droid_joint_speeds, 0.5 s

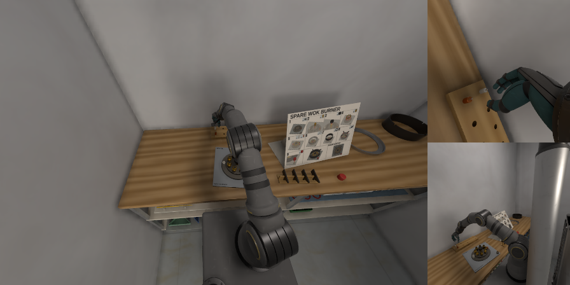R joints -15 51 -15 68 34 25 -42, 679 82 90, 9 -12 -99, 92 38 4, 25, tips 13 20 105, 20 58 106, 5 58 106. Torso joints 525. Base. Camera 17 154 693, 64 -5 -76, -7 -100 0

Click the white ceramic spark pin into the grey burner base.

[-0.05, 0.14, -0.07, -0.10, -0.02, -0.04, 0.15, 0.69, 0.000, 0.000, 0.000, 0.000, 0.000, 0.000, 0.000, 0.000, 0.000, 0.000, 0.000, 0.000, 0.000]
